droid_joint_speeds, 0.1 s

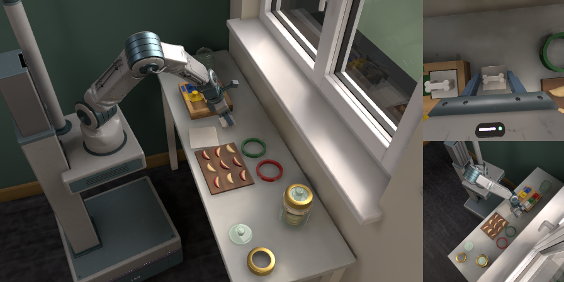R joints 61 37 57 126 98 -28 68, 532 -110 32, 40 -7 -91, -17 -98 0, 61. Torso joints 395. Base. Camera -58 -1118 1079, 32 63 -71, 89 -46 -1

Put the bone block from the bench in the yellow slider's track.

[0.00, 0.00, 0.01, -0.01, 0.02, -0.01, -0.02, 0.45, 0.000, 0.000, 0.000, 0.00]
